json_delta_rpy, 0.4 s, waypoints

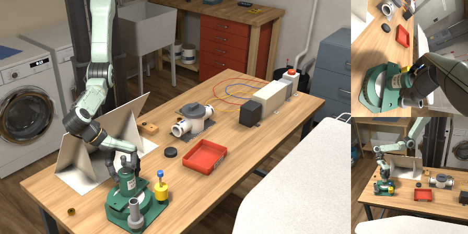R 640 -199 999, 35 -3 -94, 10 100 0, 32, tips 25 21 149, 24 90 150, 8 54 76, -14 51 67. Base. Camera 1539 -531 1819, -73 43 -53, 51 86 -1

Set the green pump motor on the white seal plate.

{"arm": {"position": {"x": -0.8, "y": -0.3, "z": -7.5}, "rotation": {"roll": -0.1, "pitch": 0.0, "yaw": 0.0}, "grip": 0.14, "thumb": {"thumb_x": 1.2, "thumb_y": 41.0, "thumb_z": -12.0}, "index": {"index_x": 2.0, "index_y": -40.7, "index_z": -13.6}, "middle": {"middle_x": 0.0, "middle_y": 0.0, "middle_z": -0.1}, "ring": {"ring_x": 0.0, "ring_y": 0.0, "ring_z": -0.1}}}
